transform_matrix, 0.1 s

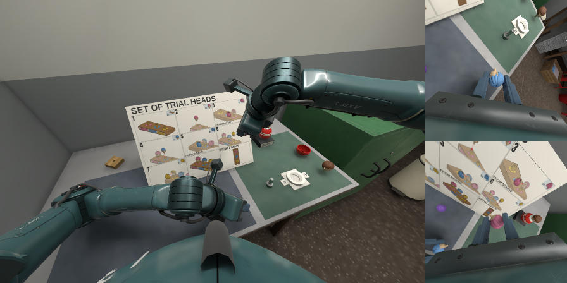R 476 -83 213, 53 12 -84, 81 -38 45, 28. L 305 -73 62, 28 -62 -74, -56 -73 39, 31. Base. Camera 113 2 473, 75 2 -66, 2 -100 0
right matrix: 0.262 0.809 0.526 0.476 0.918 -0.377 0.121 -0.083 0.296 0.451 -0.842 0.213; gripper: 0.028
left matrix: 0.780 -0.561 0.278 0.305 -0.304 -0.727 -0.615 -0.073 0.547 0.395 -0.738 0.062; gripper: 0.031
base: 0.000 0.000 0.000

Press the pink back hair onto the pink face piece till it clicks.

right gripper: 0.025
left gripper: 0.028
base: 0.000 0.001 -0.007
